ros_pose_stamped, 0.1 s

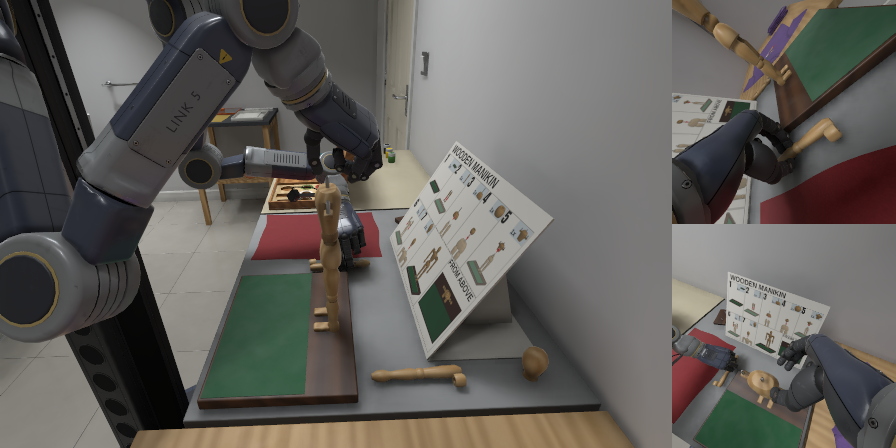R 435 -49 329, -29 39 -87, 93 31 -17, 35, tips 15 22 125, 24 72 126, 6 71 125, -10 40 66, -21 39 60. L 402 182 18, 22 -9 -97, -29 94 -16, 12, tips 14 -30 124, 24 -58 126, 6 -57 125, -10 -41 65, -22 -39 59. Base. Camera 541 -524 491, -20 87 -46, 98 21 -3
right_pose: {position: {x: 0.4354, y: -0.0490, z: 0.3285}, orientation: {x: -0.582, y: -0.773, z: -0.072, w: 0.241}}
right_gripper: {position: 0.0346}
right_thumb: {thumb_x: 0.0150, thumb_y: 0.0222, thumb_z: 0.1245}
right_index: {index_x: 0.0238, index_y: 0.0722, index_z: 0.1255}
right_middle: {middle_x: 0.0062, middle_y: 0.0714, middle_z: 0.1250}
right_ring: {ring_x: -0.0096, ring_y: 0.0401, ring_z: 0.0663}
right_little: {little_x: -0.0214, little_y: 0.0394, little_z: 0.0597}
left_pose: {position: {x: 0.4018, y: 0.1823, z: 0.0176}, orientation: {x: -0.157, y: 0.980, z: -0.063, w: 0.102}}
left_gripper: {position: 0.0118}
left_thumb: {thumb_x: 0.0141, thumb_y: -0.0304, thumb_z: 0.1240}
left_index: {index_x: 0.0239, index_y: -0.0579, index_z: 0.1255}
left_middle: {middle_x: 0.0063, middle_y: -0.0566, middle_z: 0.1250}
left_ring: {ring_x: -0.0100, ring_y: -0.0406, ring_z: 0.0646}
left_little: {little_x: -0.0215, little_y: -0.0389, little_z: 0.0586}
base: {forward: 0.0000, left: 0.0000, turn_left: 0.000}

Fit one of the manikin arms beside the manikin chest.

right_gripper: {position: 0.0348}
right_thumb: {thumb_x: 0.0152, thumb_y: 0.0218, thumb_z: 0.1246}
right_index: {index_x: 0.0237, index_y: 0.0717, index_z: 0.1247}
right_middle: {middle_x: 0.0062, middle_y: 0.0716, middle_z: 0.1251}
right_ring: {ring_x: -0.0096, ring_y: 0.0401, ring_z: 0.0667}
right_little: {little_x: -0.0215, little_y: 0.0395, little_z: 0.0598}
left_pose: {position: {x: 0.4013, y: 0.1823, z: 0.0166}, orientation: {x: -0.157, y: 0.980, z: -0.064, w: 0.101}}
left_gripper: {position: 0.0000}
left_thumb: {thumb_x: 0.0161, thumb_y: -0.0452, thumb_z: 0.1201}
left_index: {index_x: 0.0221, index_y: -0.0507, index_z: 0.1231}
left_middle: {middle_x: 0.0062, middle_y: -0.0504, middle_z: 0.1221}
left_ring: {ring_x: -0.0100, ring_y: -0.0406, ring_z: 0.0609}
left_little: {little_x: -0.0203, little_y: -0.0399, little_z: 0.0550}
base: {forward: -0.0001, left: 0.0000, turn_left: 0.000}
